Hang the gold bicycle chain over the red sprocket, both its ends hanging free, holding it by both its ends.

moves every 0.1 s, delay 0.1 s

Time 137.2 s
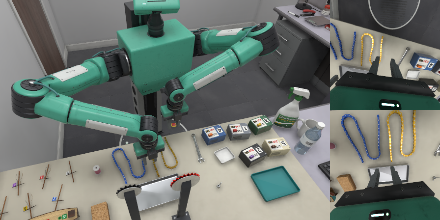C547 R487705364500600500593500537033e399616370 L510700409501600500594499535032e590601435

R516535505500501500500 L483545514e478521478
R511533504 L487541511500501501500e481522481
R507525504499501499500 L492532508e486518486
R504517503 L495522506
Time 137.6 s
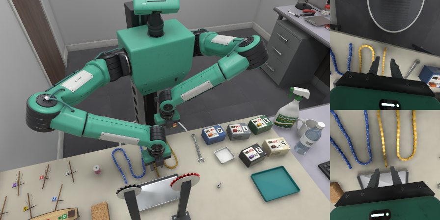C547 R493720366499600500593501536033e409624364 L504719414500600500594500533032e580609426

R503508502 L498511503
R501503501500500500500 L500504502
R501499501
hold
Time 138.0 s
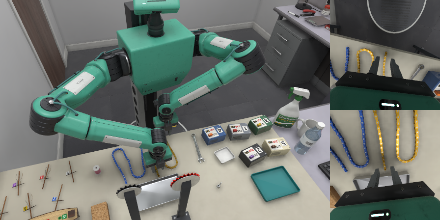C547 R494723366500600500594500535033e411627362 L503723415500600500594500533032e577613424

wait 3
R500498502 L500498502
hold
hold
L501499501
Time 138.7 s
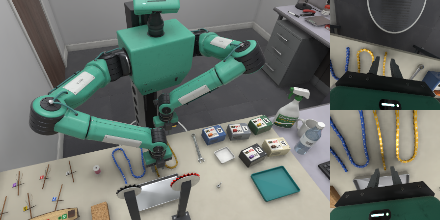C547 R494723366500600500594500535033e411627363 L503723415500600500594500533032e577613424

hold
R501500501500500500496 L501500501500501500497
R501503500 L500504502
R501507499500500500495 L501509502499501500495
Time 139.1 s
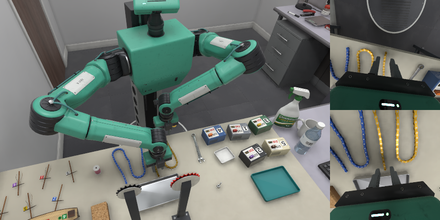C547 R494723366500600500594500535029e411627363 L503723415500600500595500532029e577613424

R500512497 L501515502
R500516497 L501519502500501500500
R500517498 L501519502
R501514499 L502515501
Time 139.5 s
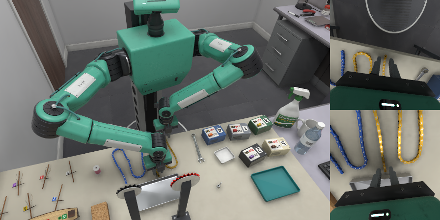C547 R494730365500600500594500535024e413631361 L503731416500600500595500531024e576618421

R501510501 L501510501
R501505501500499500497 L500506501500500500497
R500502501
R500500501500500500500
